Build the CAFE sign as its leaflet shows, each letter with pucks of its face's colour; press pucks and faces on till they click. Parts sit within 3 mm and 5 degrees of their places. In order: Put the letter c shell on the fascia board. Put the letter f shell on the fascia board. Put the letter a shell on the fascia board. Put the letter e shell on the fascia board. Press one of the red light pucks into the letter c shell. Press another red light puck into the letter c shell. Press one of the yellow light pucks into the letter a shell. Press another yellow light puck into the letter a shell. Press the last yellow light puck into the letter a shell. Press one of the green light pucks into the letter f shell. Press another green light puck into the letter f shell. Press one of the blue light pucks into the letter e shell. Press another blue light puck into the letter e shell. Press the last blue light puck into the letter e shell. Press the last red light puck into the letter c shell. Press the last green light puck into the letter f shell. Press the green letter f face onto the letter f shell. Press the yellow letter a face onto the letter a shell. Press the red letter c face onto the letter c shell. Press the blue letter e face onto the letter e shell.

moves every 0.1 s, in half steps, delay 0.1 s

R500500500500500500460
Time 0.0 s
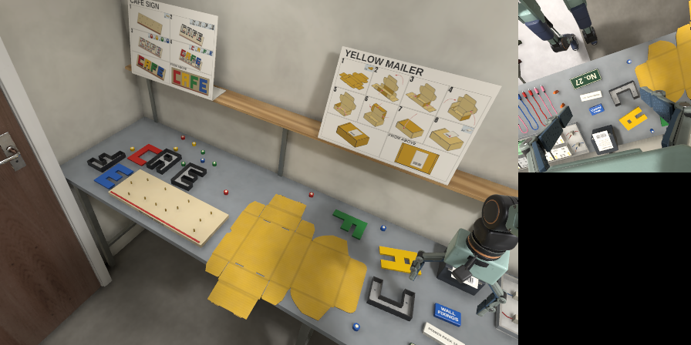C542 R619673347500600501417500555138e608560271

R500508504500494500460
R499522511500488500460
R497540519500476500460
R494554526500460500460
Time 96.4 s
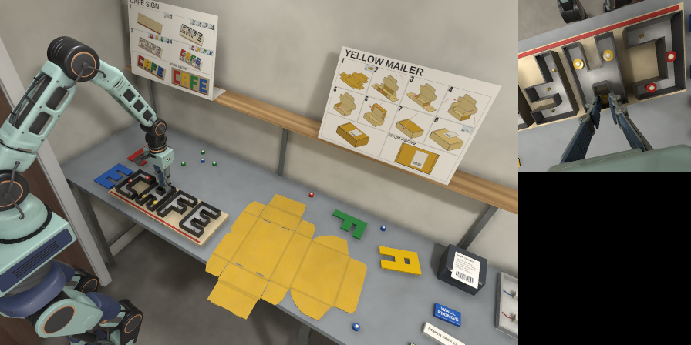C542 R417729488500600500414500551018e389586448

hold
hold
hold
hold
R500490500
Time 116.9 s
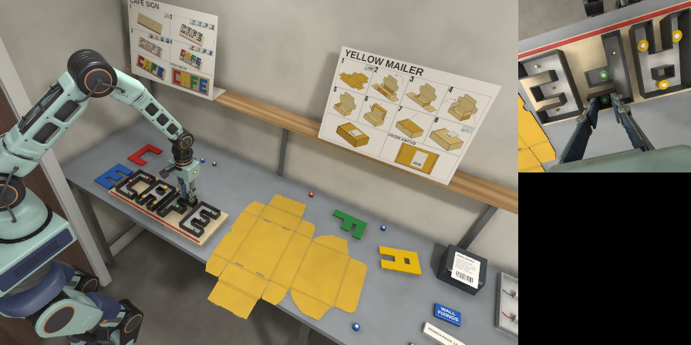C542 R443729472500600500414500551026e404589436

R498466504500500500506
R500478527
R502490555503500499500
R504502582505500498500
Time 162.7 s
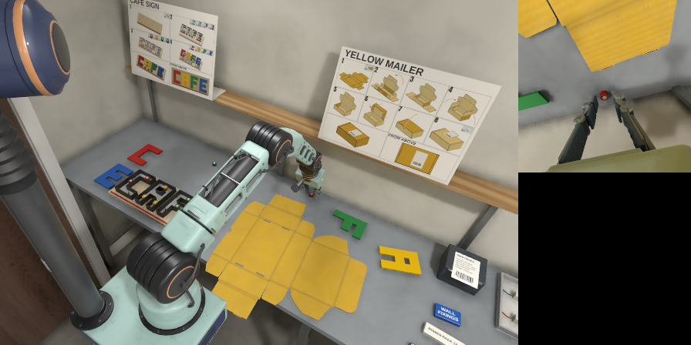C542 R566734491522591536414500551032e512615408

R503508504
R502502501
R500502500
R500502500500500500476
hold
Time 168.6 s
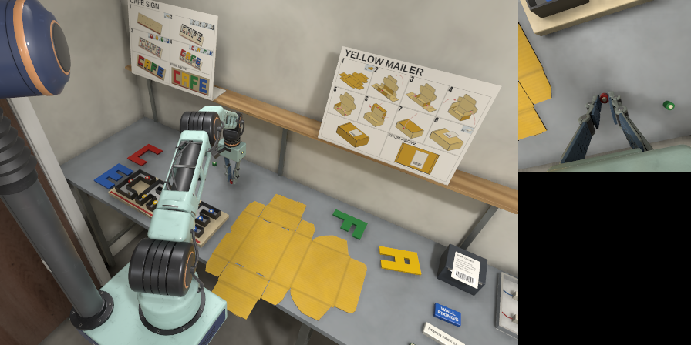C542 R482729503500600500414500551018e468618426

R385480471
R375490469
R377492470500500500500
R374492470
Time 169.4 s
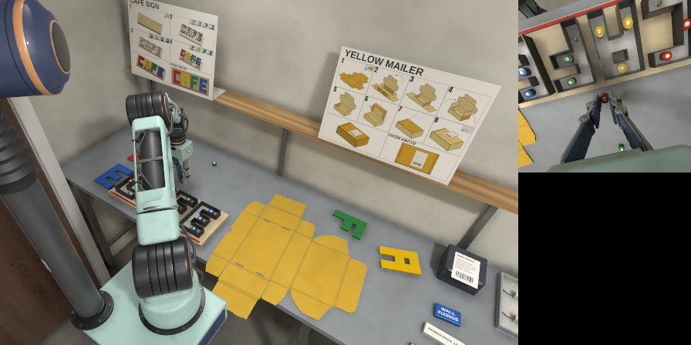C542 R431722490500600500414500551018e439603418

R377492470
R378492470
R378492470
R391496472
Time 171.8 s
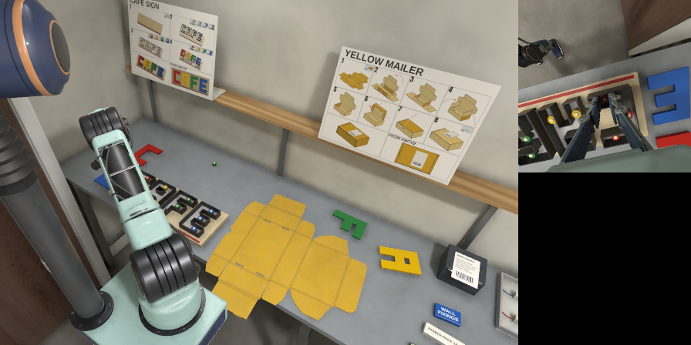C542 R382729478499600500414499551018e414613412

hold
R500510500
R500504500500500500510
R500502500500500500508
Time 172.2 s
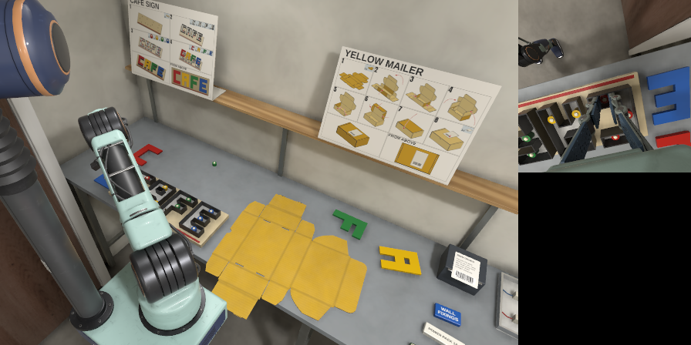C542 R382729478500600500414500551018e414613411

hold
hold
hold
hold
R500490500
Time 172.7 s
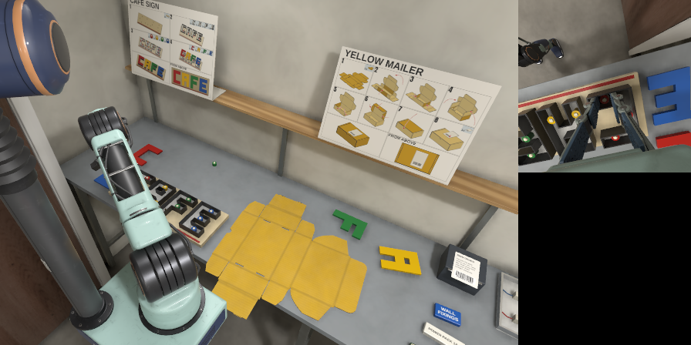C542 R382729478500600500414500551026e414612411

R500480500
R500468500
R503464504500500500506
R521474515
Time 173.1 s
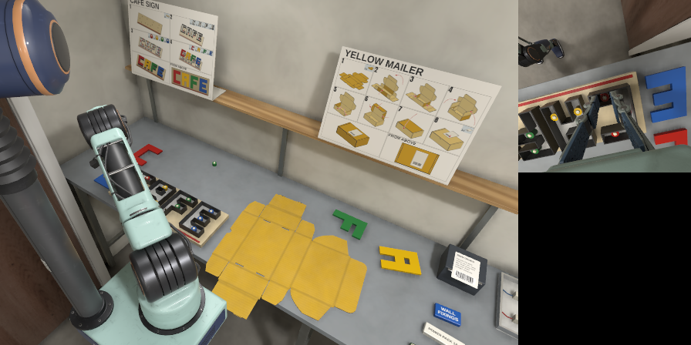C542 R382726478500600500414500551026e415610410

R547488532
R570498548
R585504558
R593506564
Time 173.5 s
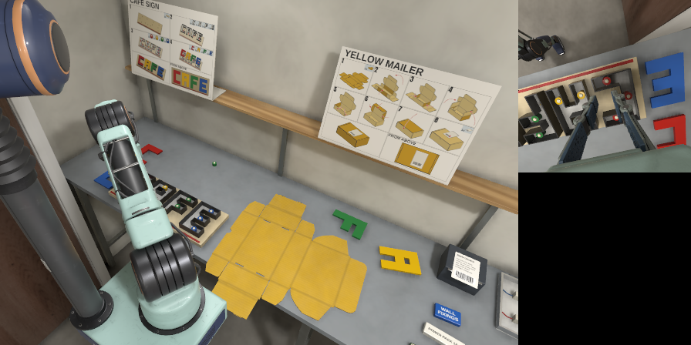C542 R391722485500600500414500551032e420609413

R598506567
R600506568
R598506567504496500500
R598506567514484498500
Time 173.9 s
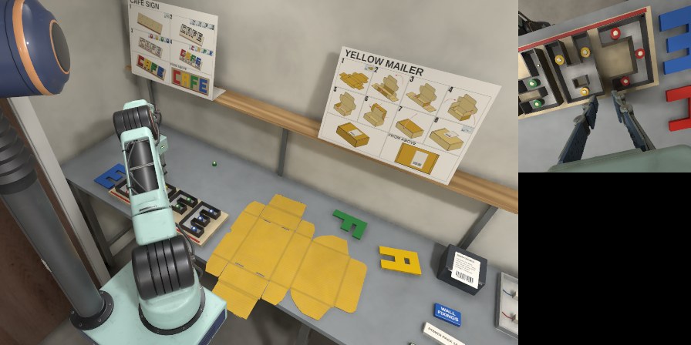C542 R412723499500600500414500551032e431617421

R597506564523472498500
R598504563530464495500
R597504560533462492500
R597506562536460491500
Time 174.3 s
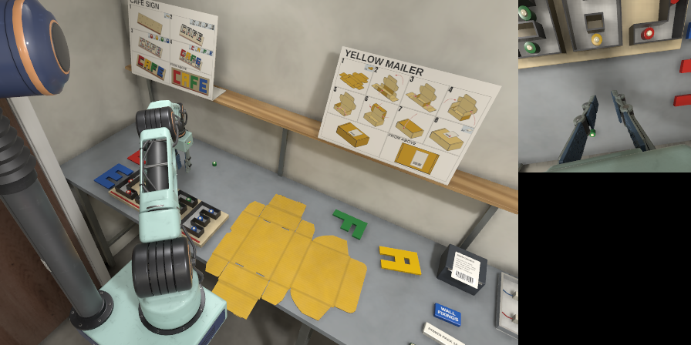C542 R434724513500599514406495534032e443617425

R591506559534464490500
R583506553528472489500
R567506545520478492500
R542512532512486495500
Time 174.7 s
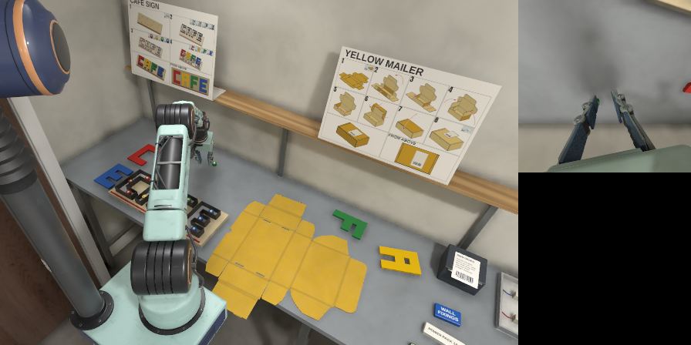C542 R454726526501593537400498508032e455614425

R522516522506494496500
R505512512
R503502504
hold
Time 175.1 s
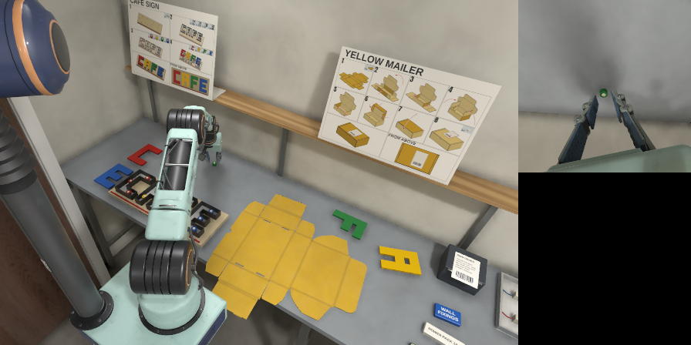C542 R460728531500591542400500501032e460618427

hold
R502512505
R501520512
R501526512
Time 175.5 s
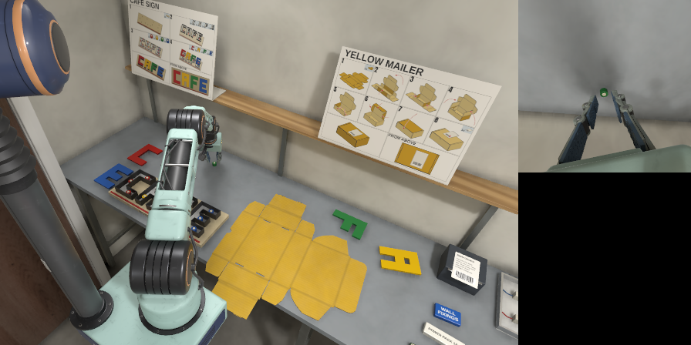C542 R460729531501591542400500501032e460619427

R500526513
R502522510
R501516507
R500506504
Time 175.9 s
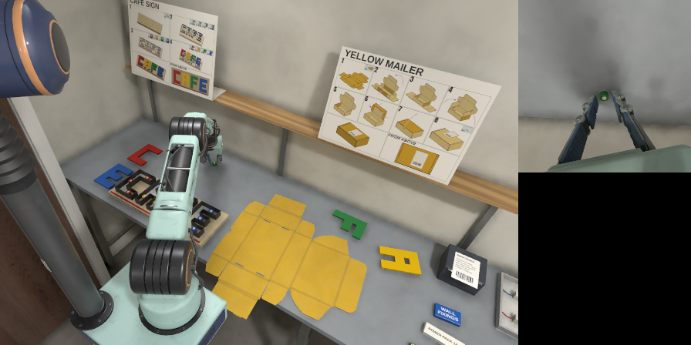C542 R460734534501591542400500501032e460626429

R499504502
hold
R500500500500500500476
hold
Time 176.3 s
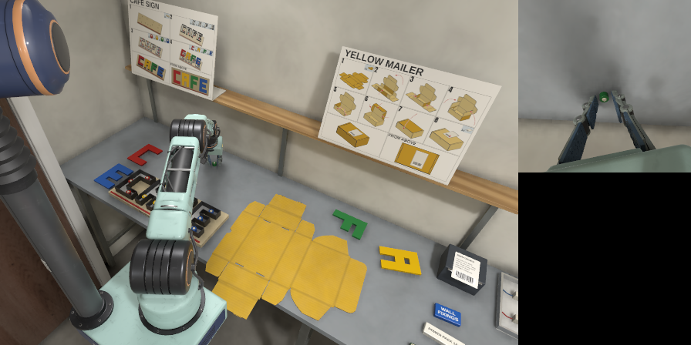C542 R460735535501591542400500501032e460627429

hold
hold
hold
hold
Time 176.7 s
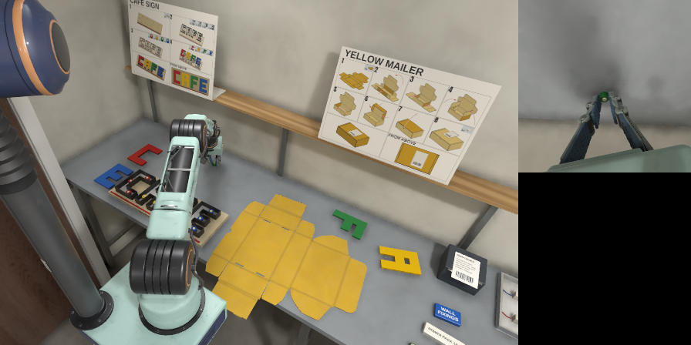C542 R460735535501591542400500501019e460627429

hold
hold
R497492487500492500500
R491486473500482500500
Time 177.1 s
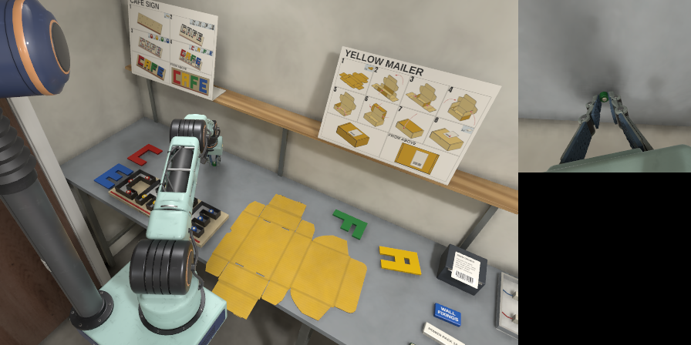C542 R460735534500591542400500501018e460627429

R486488457500466500500
R479498445499450502500
R478502442499438502500
R476500441497430501500
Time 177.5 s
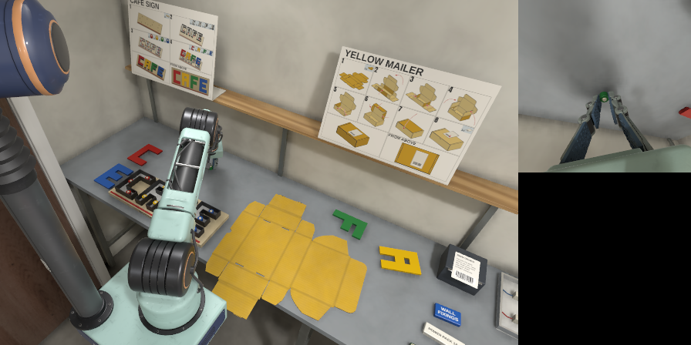C542 R457733524489590541404501472018e468618426

R476498441497428501500
R478498442498428504500
R479500445498438504500
R479502449499448502500
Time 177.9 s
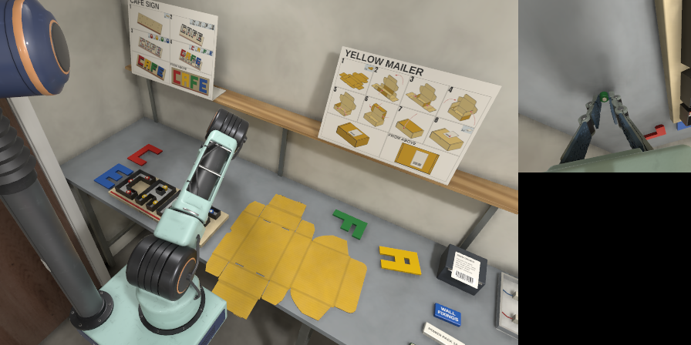C542 R452733512470591530431501428018e486617422

R481508462499466502500
R489512477499482502500
R495512488
R500508496500498500510
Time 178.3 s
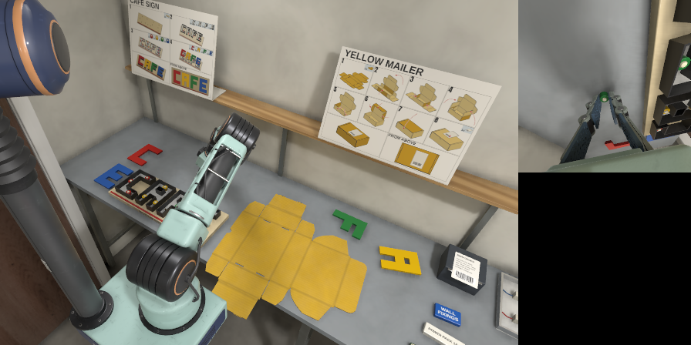C542 R448735505464590522449500414018e493619421

hold
hold
hold
R501500503497500496500
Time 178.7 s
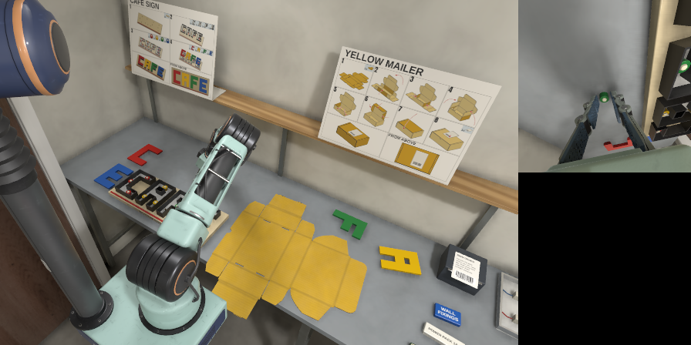C542 R449735504463590522449500414028e493620421

R499502502490500484500
R496502503483500471500
R495500502477500462500
R496500504476500459500
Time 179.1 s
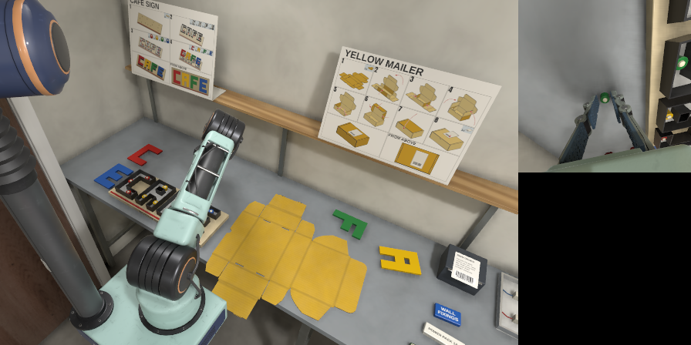C542 R448735505477596514449500414029e484618424

R496498504479500465500
R496498503486500475500
R497498501494500486500
R498500499
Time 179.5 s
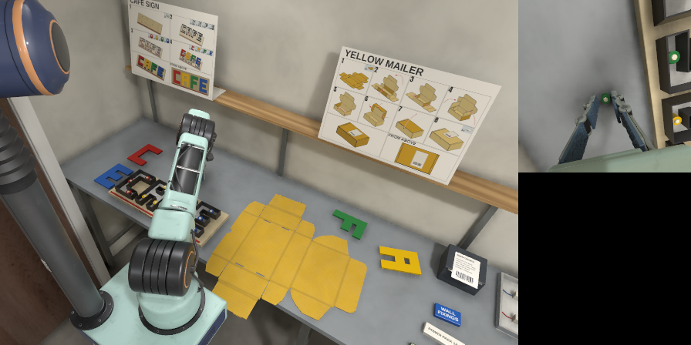C542 R448735505499600500449499414029e465624428

hold
hold
R500502500
R498502499500500500480
hold
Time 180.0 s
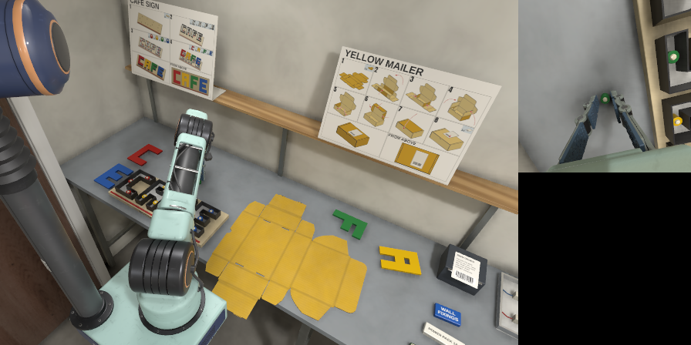C542 R447735505500600500449500414029e463625429

hold
hold
hold
hold
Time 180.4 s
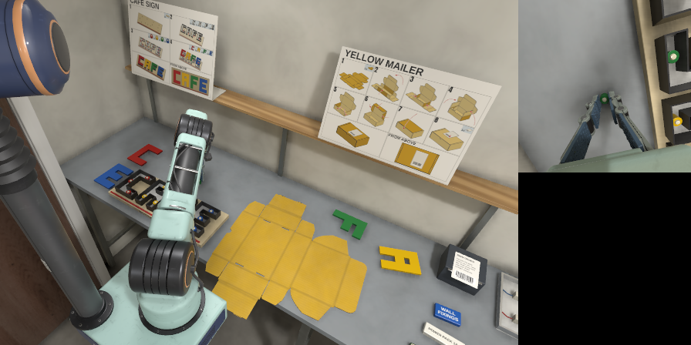C542 R447735505500600500449500414019e463625429

hold
hold
R499484497
R496468494
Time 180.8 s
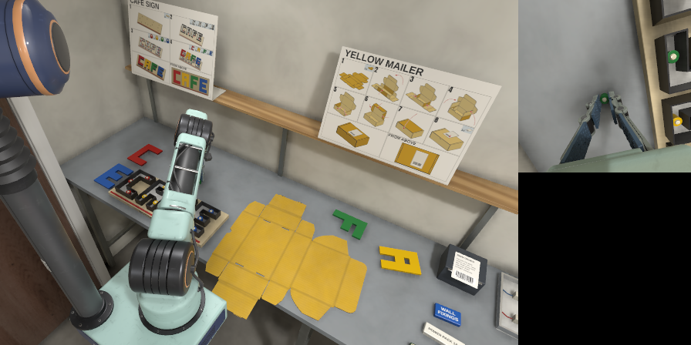C542 R447735505500600500449500414018e463625429

R488450479
R477444457
R463450430
R452466409
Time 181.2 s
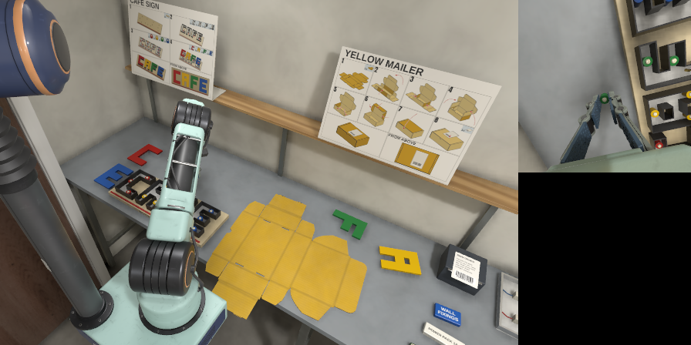C542 R444725498500600501449501414018e463613425

R446474397
R445476396
R445478399
R446482402
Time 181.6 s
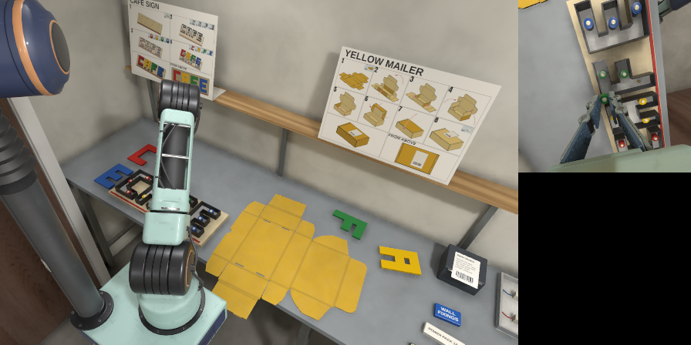C542 R432719476500600501449501414018e459594415

R455496415
R465516436
R482528464
R493528487
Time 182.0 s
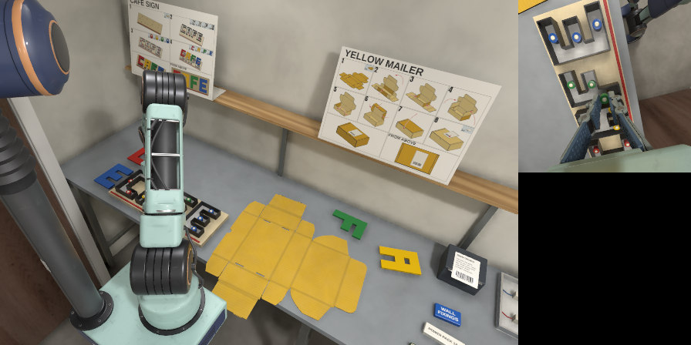C542 R423720459500600501449500414018e454585408

R499516497
hold
R500500500
hold
R500502500
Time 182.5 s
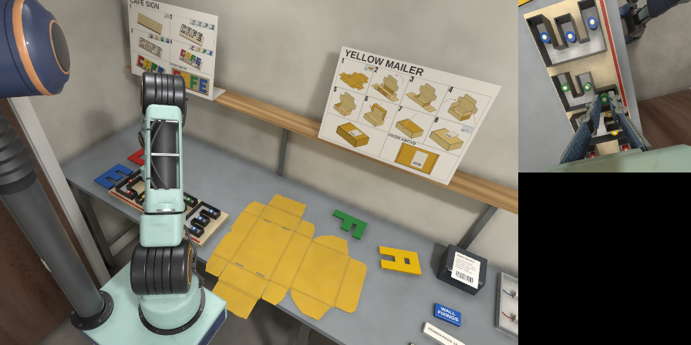C542 R423722459500600500449500414018e453587409

R500506500
R500510500
R498512499
R498512499
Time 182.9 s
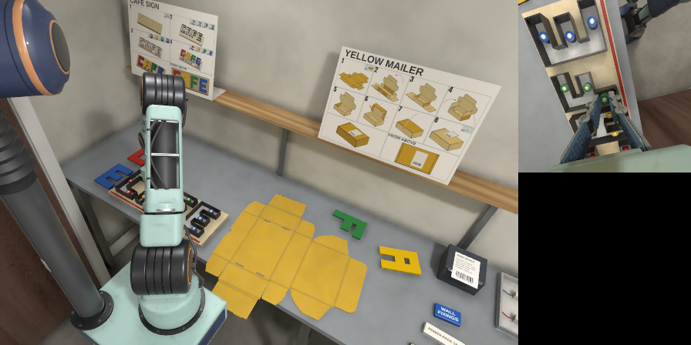C542 R423724459500600500449500414018e452587410

R500512500
R500514500
R500516500
R499518502
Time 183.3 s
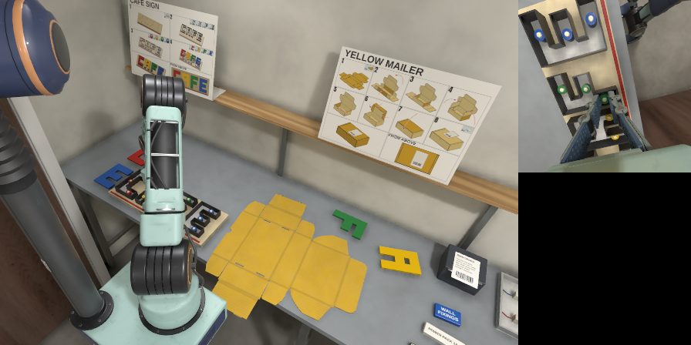C542 R423727459500600500449500414018e452589411

R500520500
R500522500
R500516500
R500516500
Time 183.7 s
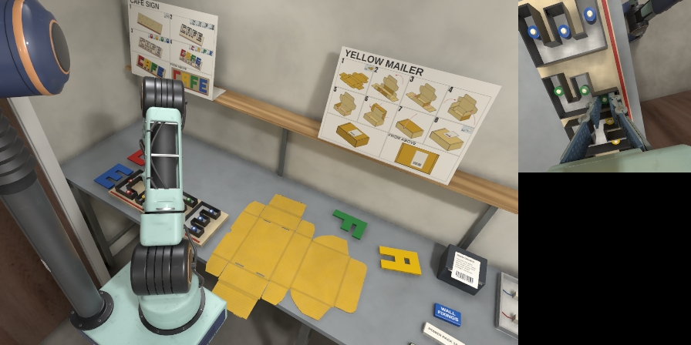C542 R423730459500600500449500414018e451591413

hold
hold
R500508500
R500502500500500500510
R500500500500500500508
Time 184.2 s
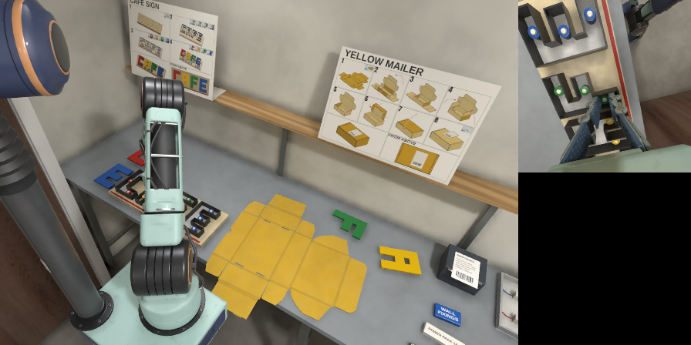C542 R423730459500600500449500414018e451591413

hold
hold
hold
hold
R500490500
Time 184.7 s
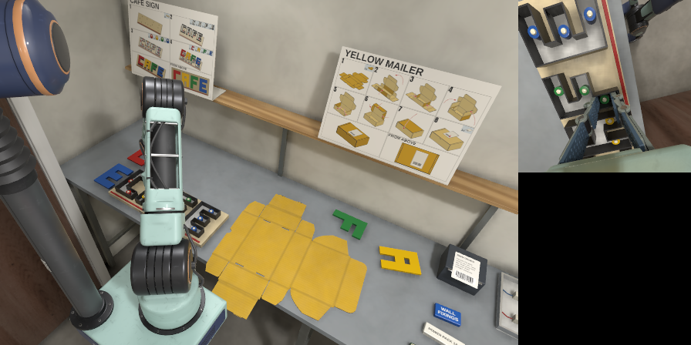C542 R423730459500600500449500414027e451591412

R500480500
R500470500
R505466498500500500540
R528474498500500500540
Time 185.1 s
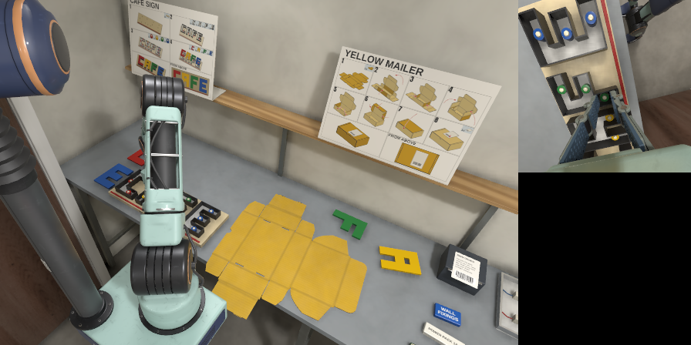C542 R423726459500600500449500414026e452588411

R555486496500500500540
R585496496500500500540
R606502493498500499540
R616502491498500499534
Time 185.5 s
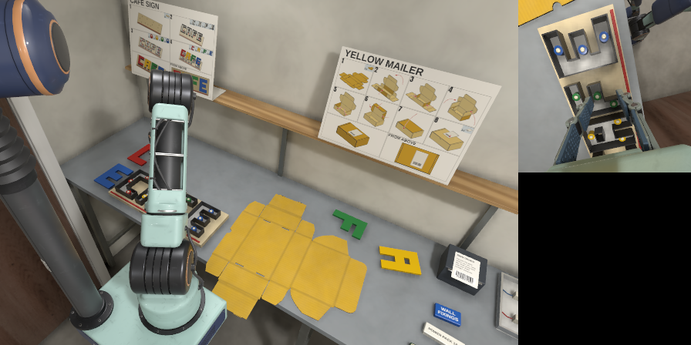C542 R434722458500600501449500414060e459584408

R621504491500502500500
R621504491500508500500
R623502492501516498500
R623502492504524497500
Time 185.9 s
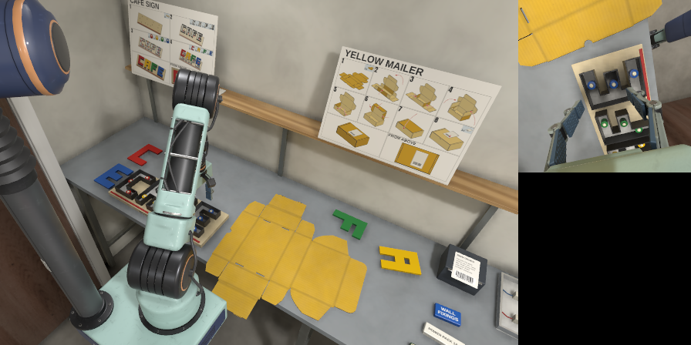C542 R460723456500600500447500415094e473583405

R621502491505530498500
R621502491504536497500
R623504492505538498500
R621504491505540498500
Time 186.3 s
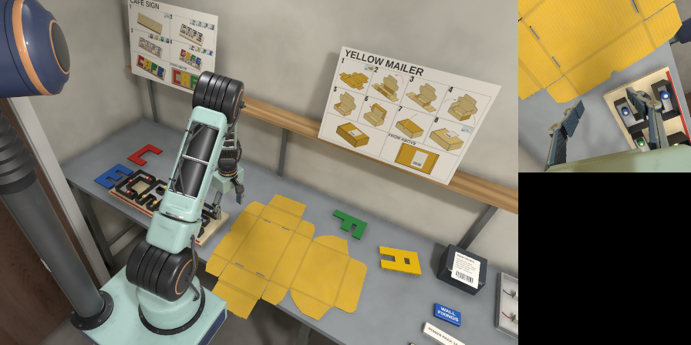C542 R487723455501600503430503429094e485582401

R623502490506544496500
R623502492508546497500
R623504492507546499500
R623504490509548500500
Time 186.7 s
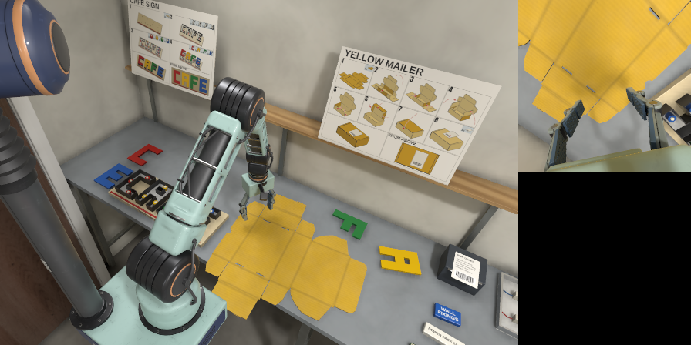C542 R513724453504600507411507455094e496584397

R621502491509548500500
R621502491509548500500
R618504492509546500500
R623504492511546501500
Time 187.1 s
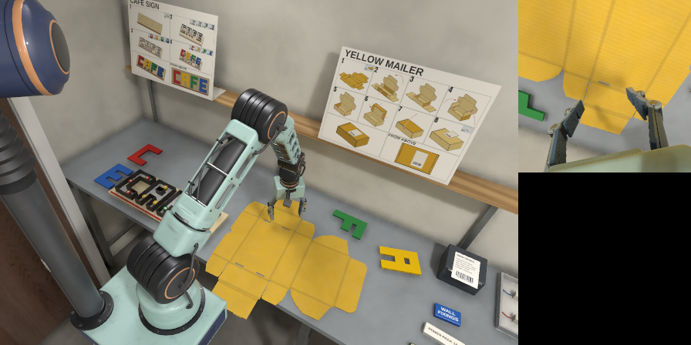C542 R540724451506599511401507490094e507588394

R621502491511542501500
R623502490509542500500
R621504491508540502500
R620504493510536503500
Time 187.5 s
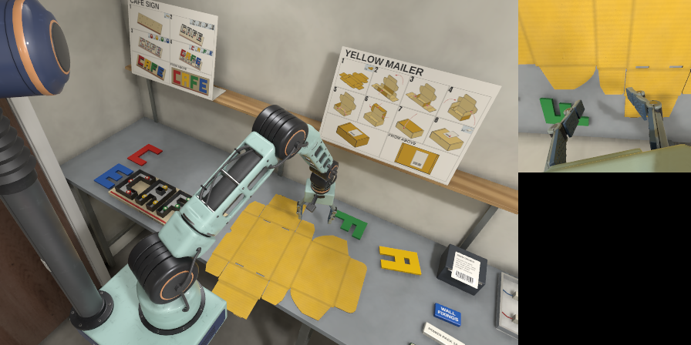C542 R567725449509598515403505524094e518596391

R619504490508530502500
R604504494506524501500
R587506496504518500500
R556512499503510499500
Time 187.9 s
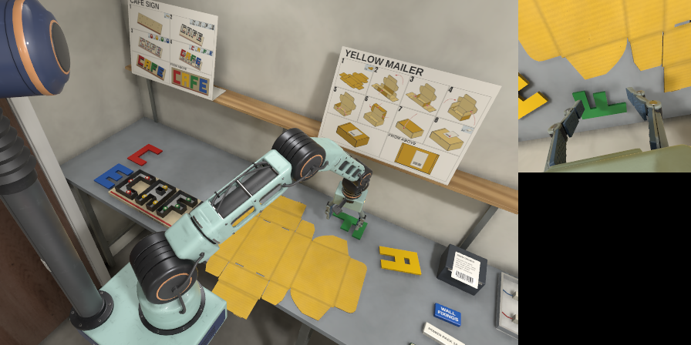C542 R592726447510598518411501546094e528609388

R531516500503506499500
R512510504
R504504502
hold
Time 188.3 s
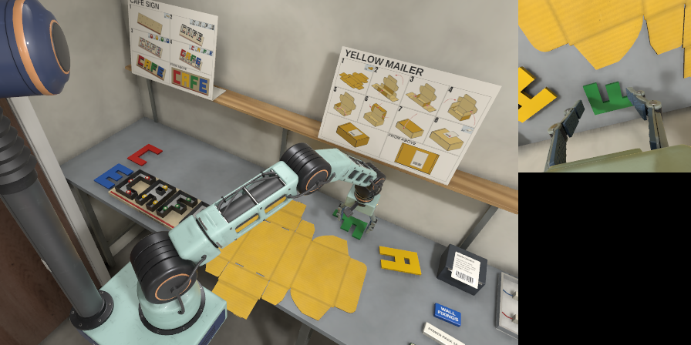C542 R600728447511598519414499551094e532617388

hold
R501508503
R504518504
R504526506
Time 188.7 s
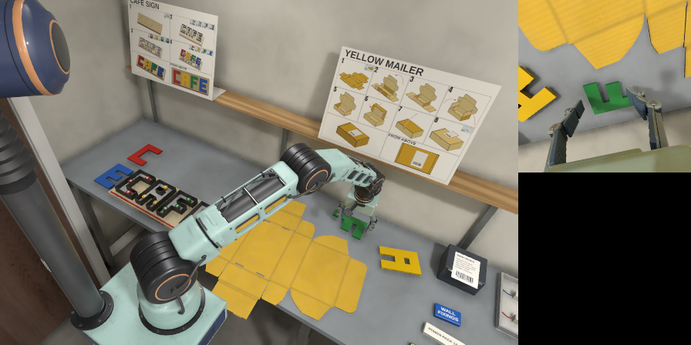C542 R600729447511597519414500551094e532617388

R504526506501502498500
R503520504
R503514504500500500500
R501508503
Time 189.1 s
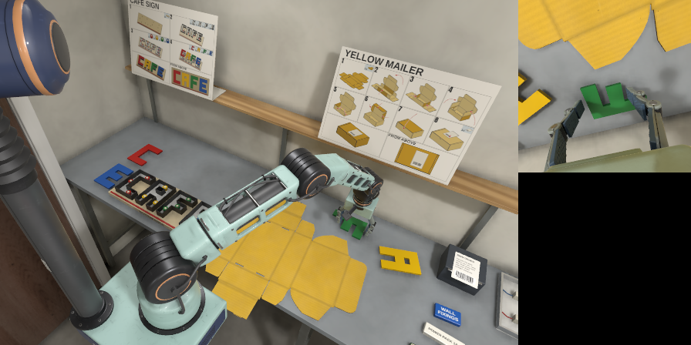C542 R601734448512597519414500552094e533621389

R499504502
R500500500
R500500500500500500475
hold
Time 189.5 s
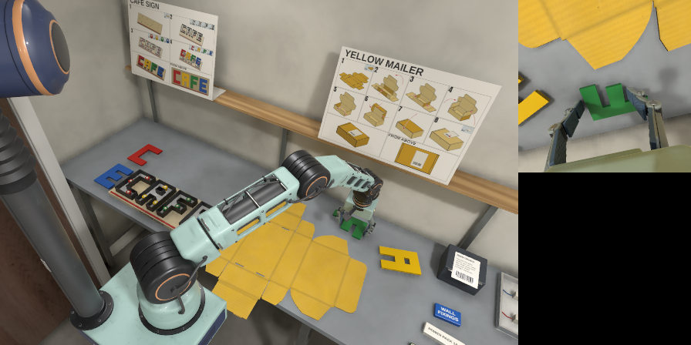C542 R601735449511597519414500551094e533623389

R500500500
hold
hold
hold
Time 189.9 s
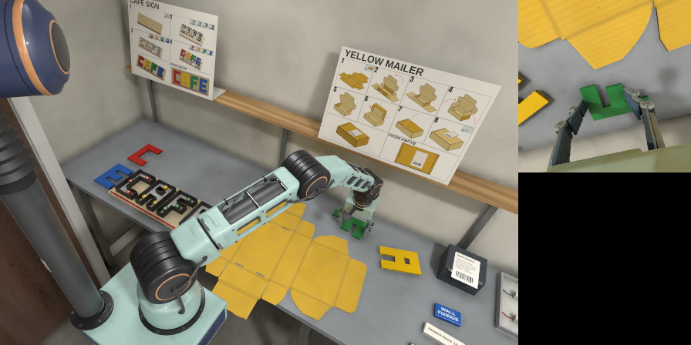C542 R601735449511597519414500551081e533623389

hold
hold
R496486498
R487470498500498500500
R462460501500492500500
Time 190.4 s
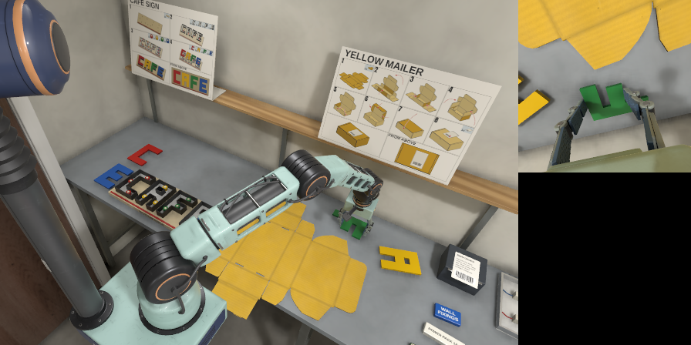C542 R601734449511597519414500551081e533622389

R433464504500486500500
R406476509500482500500
R389486512499478502500e457432505
R382490512499472502500
